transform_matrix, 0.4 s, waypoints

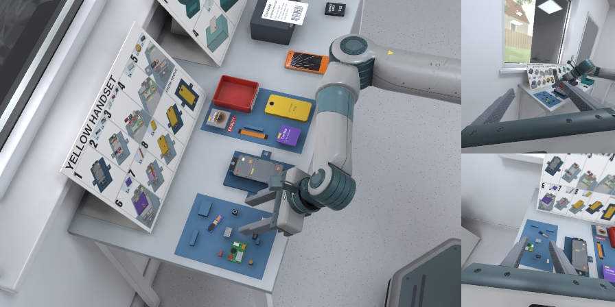R 655 67 147, 66 6 -75, 5 -100 -4, 59. L 472 463 287, 72 -69 -7, -65 -71 27, 128. Base. Camera 444 546 1407, 20 -43 -88, -96 -26 -10
right matrix: 0.753 0.049 0.656 0.655 0.010 -0.998 0.062 0.067 0.658 -0.040 -0.752 0.147; gripper: 0.059
left matrix: 0.235 -0.654 0.719 0.472 0.147 -0.707 -0.692 0.463 0.961 0.268 -0.070 0.287; gripper: 0.128
base: 0.000 0.000 0.000

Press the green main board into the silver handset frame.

right matrix: 0.807 -0.060 0.587 0.669 -0.051 -0.998 -0.032 0.072 0.588 -0.004 -0.809 0.120
left matrix: 0.235 -0.655 0.718 0.472 0.146 -0.707 -0.692 0.463 0.961 0.267 -0.070 0.287
